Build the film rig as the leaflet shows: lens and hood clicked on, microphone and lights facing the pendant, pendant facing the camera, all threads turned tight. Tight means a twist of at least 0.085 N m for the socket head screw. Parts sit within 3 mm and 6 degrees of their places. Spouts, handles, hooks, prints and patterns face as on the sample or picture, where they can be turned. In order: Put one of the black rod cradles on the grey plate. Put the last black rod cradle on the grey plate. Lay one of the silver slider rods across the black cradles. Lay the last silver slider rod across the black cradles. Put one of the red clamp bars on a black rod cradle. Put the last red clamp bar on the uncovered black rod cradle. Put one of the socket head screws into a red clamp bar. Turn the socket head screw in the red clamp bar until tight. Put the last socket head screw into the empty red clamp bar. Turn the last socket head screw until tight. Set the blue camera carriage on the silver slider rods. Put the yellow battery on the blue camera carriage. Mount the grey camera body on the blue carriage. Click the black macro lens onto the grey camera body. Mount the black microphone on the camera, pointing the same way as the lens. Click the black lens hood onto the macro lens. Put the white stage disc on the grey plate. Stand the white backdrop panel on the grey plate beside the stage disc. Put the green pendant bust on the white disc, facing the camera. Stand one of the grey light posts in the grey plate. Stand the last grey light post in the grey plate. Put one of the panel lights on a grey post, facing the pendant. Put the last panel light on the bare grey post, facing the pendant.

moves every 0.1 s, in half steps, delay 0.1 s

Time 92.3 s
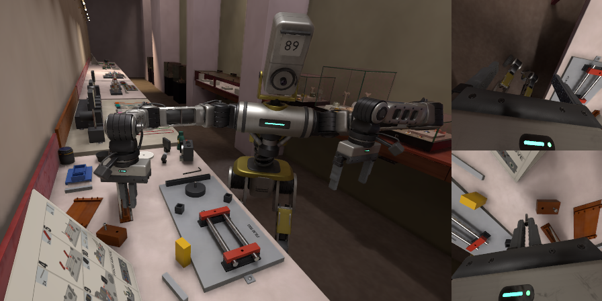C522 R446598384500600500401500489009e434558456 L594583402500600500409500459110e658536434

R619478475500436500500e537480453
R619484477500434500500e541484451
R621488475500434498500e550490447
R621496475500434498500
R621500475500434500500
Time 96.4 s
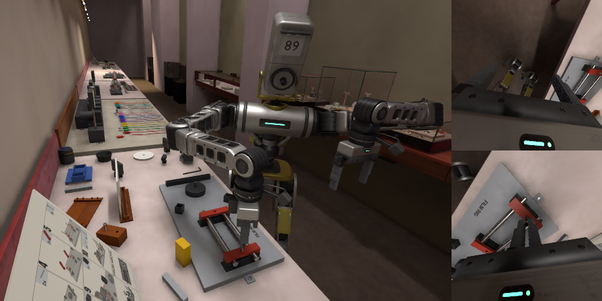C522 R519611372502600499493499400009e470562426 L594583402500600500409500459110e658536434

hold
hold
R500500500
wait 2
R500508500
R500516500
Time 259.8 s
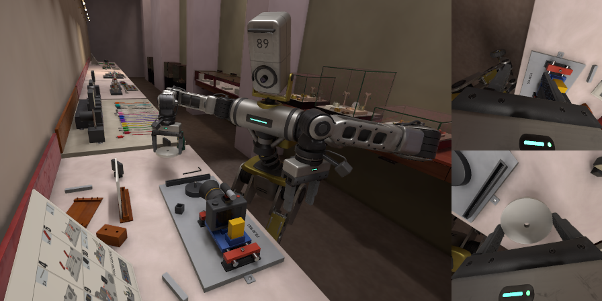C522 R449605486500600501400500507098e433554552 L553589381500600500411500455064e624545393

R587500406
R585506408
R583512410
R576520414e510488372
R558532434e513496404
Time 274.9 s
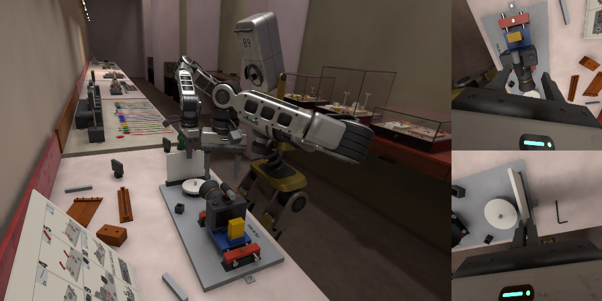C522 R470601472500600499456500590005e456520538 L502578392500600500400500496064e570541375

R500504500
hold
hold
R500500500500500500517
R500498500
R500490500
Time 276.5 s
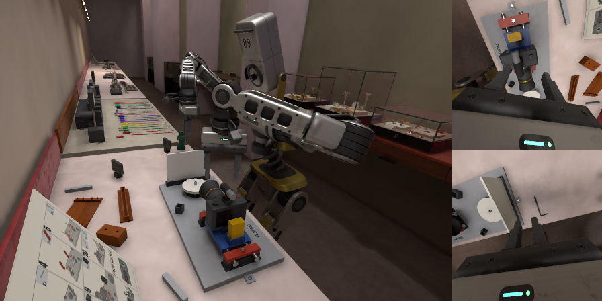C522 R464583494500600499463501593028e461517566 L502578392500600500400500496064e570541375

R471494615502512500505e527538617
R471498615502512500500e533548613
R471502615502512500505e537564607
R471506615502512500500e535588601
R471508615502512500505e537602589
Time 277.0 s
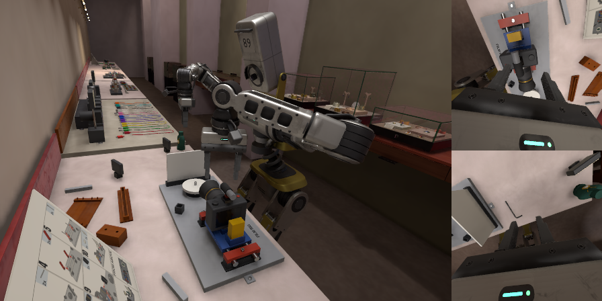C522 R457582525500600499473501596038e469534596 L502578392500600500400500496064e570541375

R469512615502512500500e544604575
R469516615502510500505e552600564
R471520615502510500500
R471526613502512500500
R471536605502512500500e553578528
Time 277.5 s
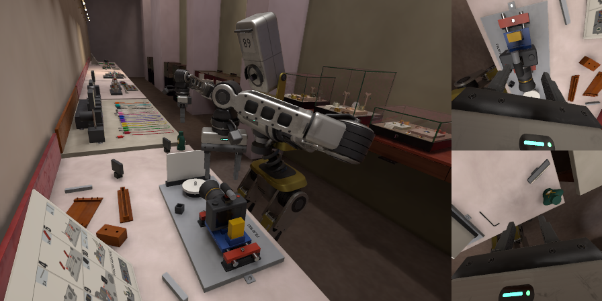C522 R449587555500600498483502599048e483562612 L502578393500600500400500496064e570541375

R475544591504510500500e555554524
R484548568504506500500e548530517
R489546540502504500500e534516511
R493538518e524506509
R498528506
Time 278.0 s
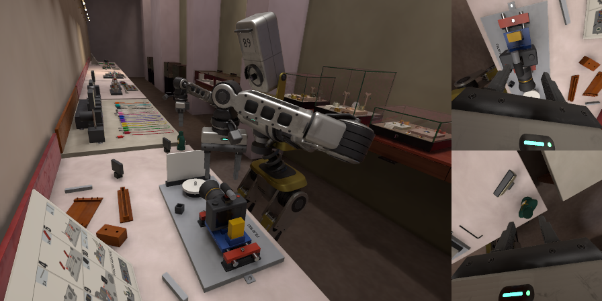C522 R445599570501600499489501599048e494570616 L502578393500600500400500496064e570541375

R500514500
R500504500
hold
R500500500
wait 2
R500504500500506500500
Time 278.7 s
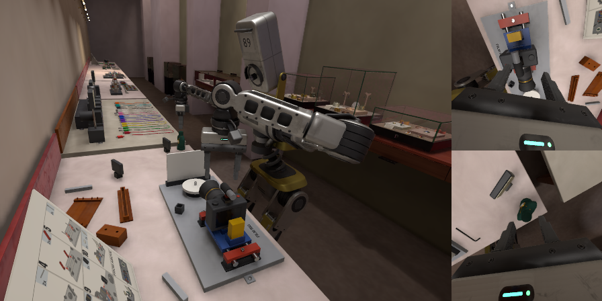C522 R445601570500600500489500599048e495570616 L502578392500600500400500496064e570541375

R500506500500512500500
R500512500500520500500e508492504
R500516500500526500500
R500518500500528500500
R500520500500524500500
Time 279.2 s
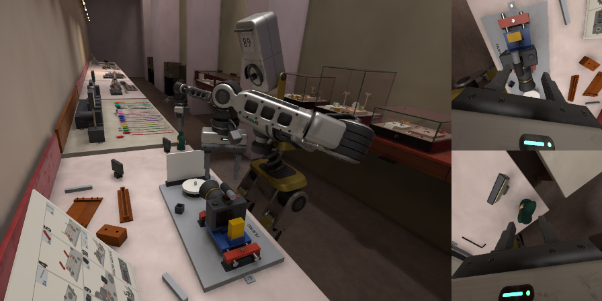C522 R445604570500600500508500600048e496569617 L502578392500600500400500496064e570541375

R500526500500514500500
R500532500
R500530500
R500524500
hold
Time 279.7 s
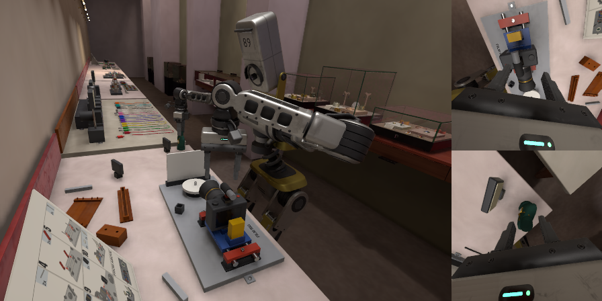C522 R445611570500600500514500599048e498570617 L502578392500600500400500496064e570541375

R500504500
hold
R500500500500502500466
hold
hold
hold
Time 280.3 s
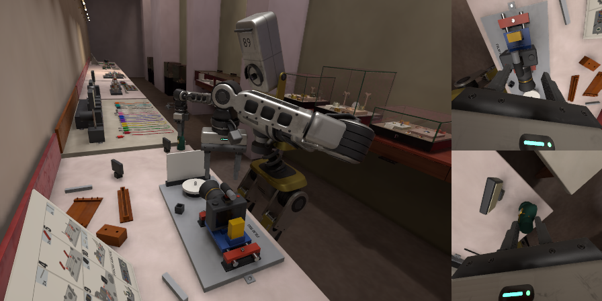C522 R445612570500600500515500599025e498570617 L502578392500600500400500496064e570541375

hold
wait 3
R500488500
R500474498
R502454488500496500500
R507436476500492500500
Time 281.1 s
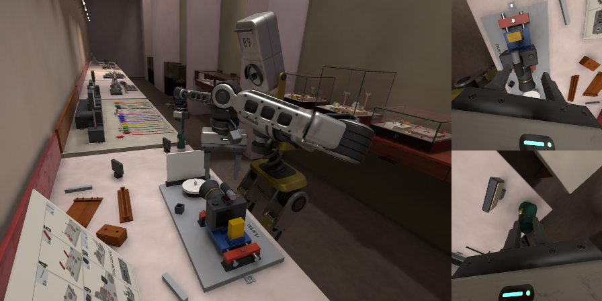C522 R445608570500600499515500599025e498569617 L502578393500600500400500496064e570541375

R513422452500484500500
R518416432500478500500
R522418419500472500500
R527422411500470500500
R529428405500468500500
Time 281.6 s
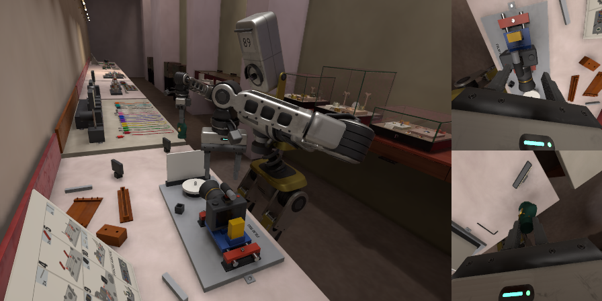C522 R450585551500600500492500600025e481558611 L502578393500600500400500496064e570541375

R529432401500466500500e430426442
R529438397498466498500e438420434
R529442395498464498500e444420426
R531448393498464500500e450422417
R531452391498464500500e457428407
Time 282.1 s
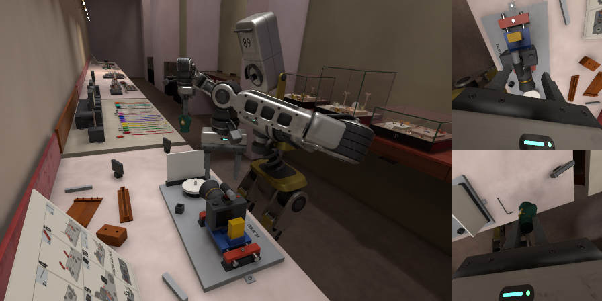C522 R459569524500600500461500592025e464537592 L502578393500600500400500496064e570541375

R531458389498462500500e463434399
R531462387500460500500e471440393
R533470385500460500500e477448389
R533478383498462500500e485460386
R533488383498462500500e491470384
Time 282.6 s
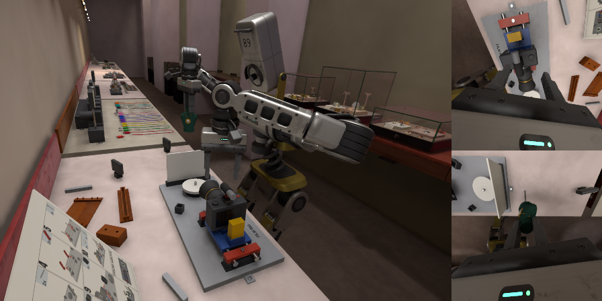C522 R468560493500600501430500572025e457521562 L502578392500600500400500496064e570541375

R531498383498460500500e495482384
R531514385498460500500e499494386
R529534389498462500500e503506390
R527558401498466500500
R520580415498472500500
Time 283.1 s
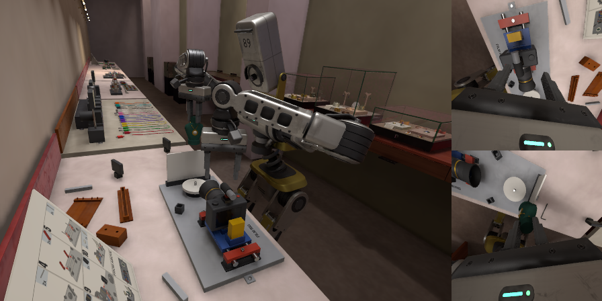C522 R476566464500600501410500543025e457521532 L502578392500600500400500496064e570541375

R514596438498480500500
R507600460498486500500
R503588480
R500572492500498502500
R500550498
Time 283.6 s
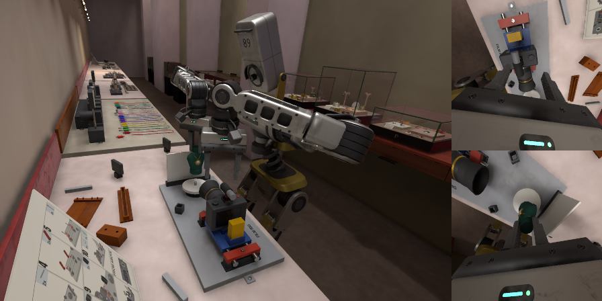C522 R479590453500600500405500533025e455531521 L502578393500600500400500496064e570541375

R500530500500500500500
R498514502
R498504502
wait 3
R500502500
R500506500500502500500
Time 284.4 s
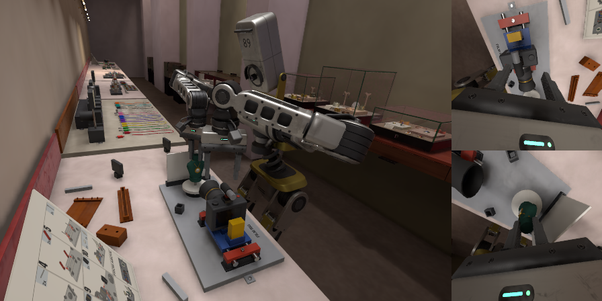C522 R479594454500600500405500532025e454533521 L502578392500600500400500496064e570541375

R500510500500504500500
R500510500500504500500
R500512500
R500512500
R500510500
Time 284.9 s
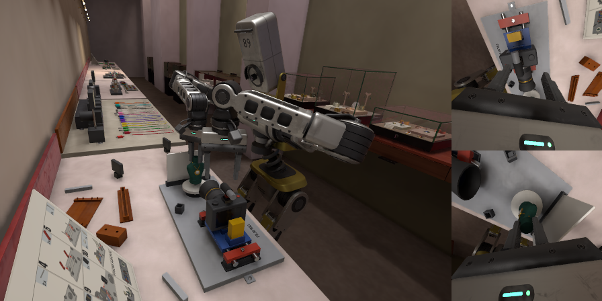C522 R479597453500600500406500535025e453535520 L502578392500600500400500496064e570541375

R500510500
R500510500
R500510500
R500508500
hold
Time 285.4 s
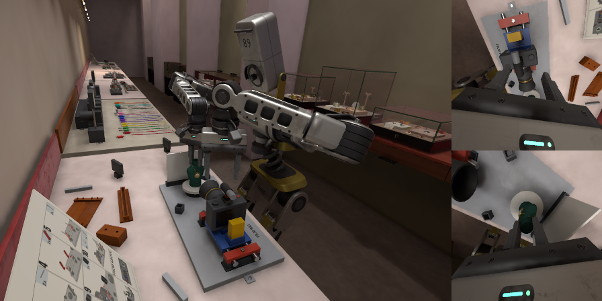C522 R479600453500600500406500535025e453536520 L502578392500600500400500496064e570541375

hold
R500502500500500500516
R500500500 L498498500
R500490500 L494492496498498500500
R500474500 L484486490492492500500
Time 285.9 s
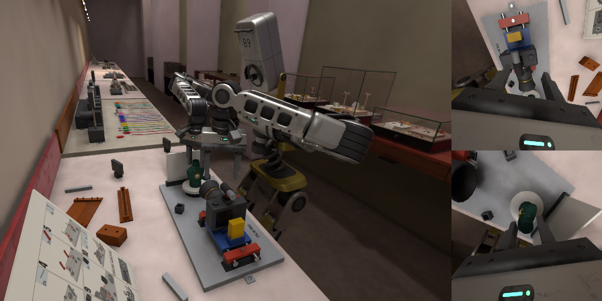C522 R479599453500600500406500535041e453536520 L502577392500600499400500496064e569541375

R498456502 L465492475482480497500
R494446508 L443506460472468495489
R481446529 L426528446462460491500
R468452553 L416544436456454489491e391478527
R454460579 L416560436456452485500e379490537
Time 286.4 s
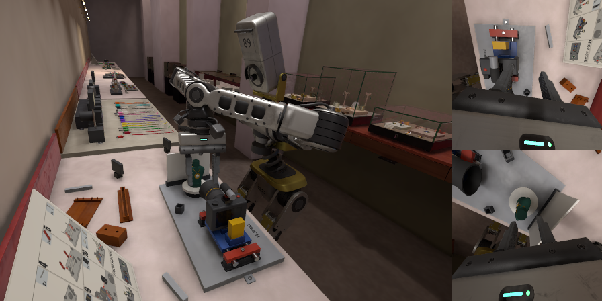C522 R475586460500600500406500535041e453530528 L486581380511596474406501466044e550535379

R443468596 L424572438458454483493
R437478606e491502618 L434586442465458481500
R437484608 L443594448471464481500
R437490608 L459602455476470483500
R435494608 L473604463482478487500
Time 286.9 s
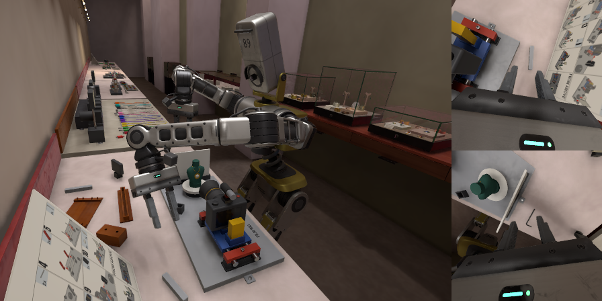C522 R459580487500600499406500535041e451532559 L470604366540581456425501434037e519546392

R435500608 L489594474488488494500
R437506608 L501576482494494498500
R439512608e531534593 L506550486
R439518604e536532583 L510530488
R447526589 L508514492
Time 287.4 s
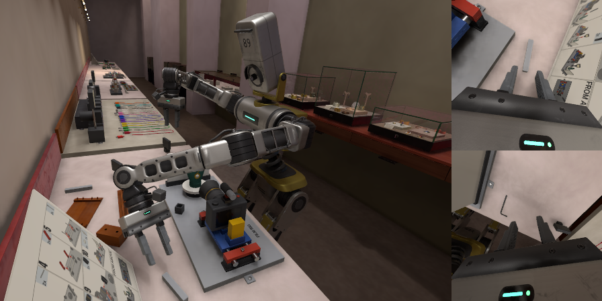C522 R442582516500600499406500535041e458542585 L469621361545577455430500429037e513558396

R460532569
R475532543
R487526522
R496514506
hold
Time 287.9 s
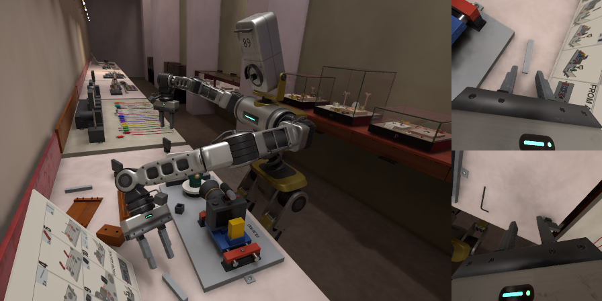C522 R436589527500600500406500535041e462548593 L470622361545577455429500429037e513559396

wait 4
R500498498
hold
hold
hold
L502506496
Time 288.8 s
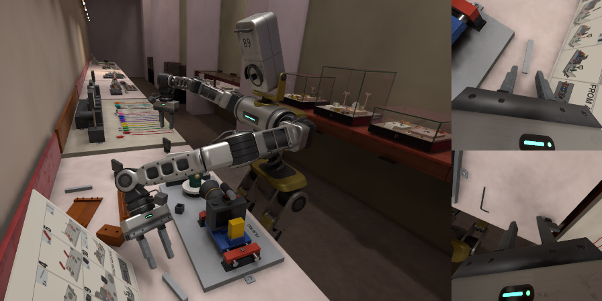C522 R436589527500600500406500535041e462547593 L470622361545577455429500429037e513559396

L506512492
L512520486
L516526484
L517528482
L516526484
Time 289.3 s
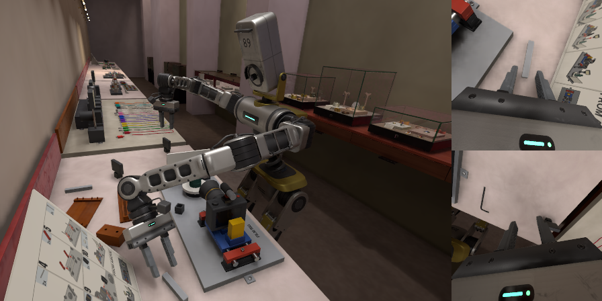C522 R436589527500600500406500535041e462547593 L473628357545577455429500429037e515561394

L512520488
L508514490
L504508494
hold
hold
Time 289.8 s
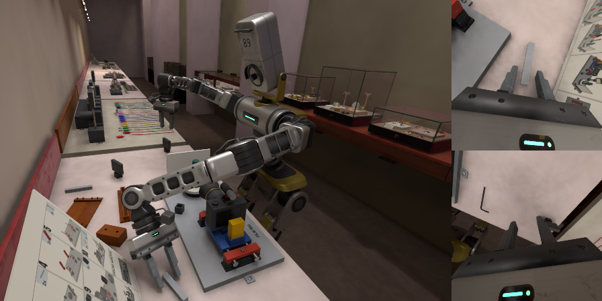C522 R436589527500600500406500535041e462547593 L475631355545577455429500429037e516563393

L500500500500500498462
hold
hold
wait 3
L500488500
L500476502
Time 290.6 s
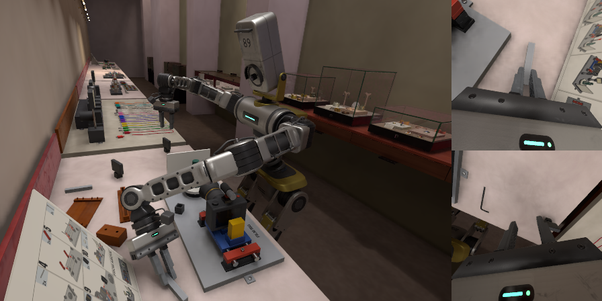C522 R436589527500600500406500535041e462547593 L475630355546576455429500429012e516562393

L498454508504504504500
L496438516510508508500
R500500500 L493426538521518519500
L488426560533528527500
L486434574543534531500
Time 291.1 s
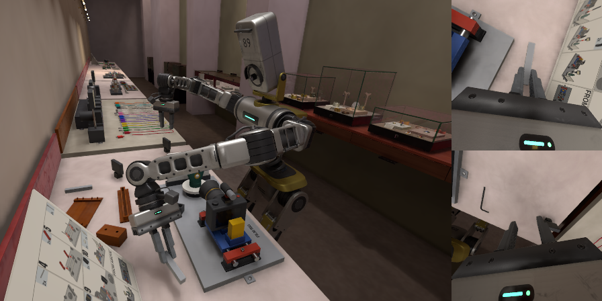C522 R436589527500600500406500535041e462547593 L474616361533585460422500437012e523552388

L486448580547536529500
L486460582551536527500
L486466584553536524500
L488470584555536520500e534508485
L492476586556536516500e522508491
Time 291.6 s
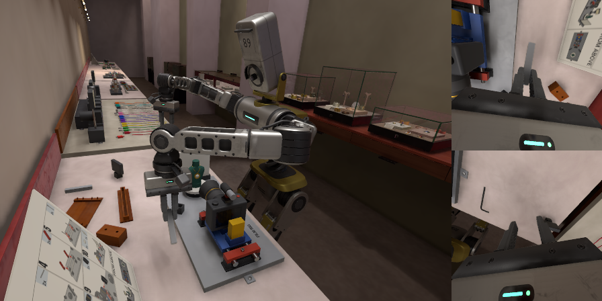C522 R436589527500600500406500535041e462547593 L470603385500600502405501469012e542547378

L494480586556536514500e506516494
L494482586558536510500
L496484584558536506500
L500488582556536502500
L502494578554536498500
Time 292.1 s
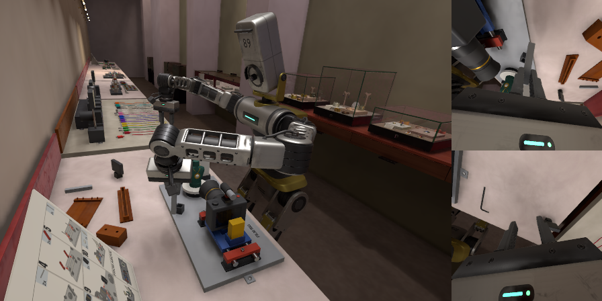C522 R436589527500600500406500535041e462548593 L469598408502585553400501503012e540554378

L502502572550532495500
L502516556538524495500
L501526536526516495500
L501530518514508496500
L500526506
